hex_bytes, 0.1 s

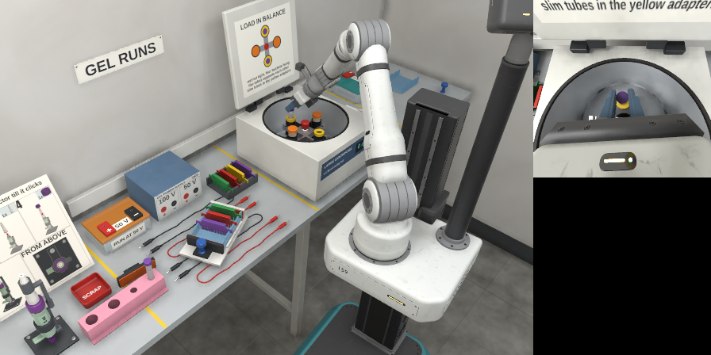R 94 914 1533, -50 77 39, 61 -1 79, 20. Base. Camera 1117, 0 63 78, 100 0 0

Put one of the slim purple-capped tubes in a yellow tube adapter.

7CB7FB83D800800800D65800800800
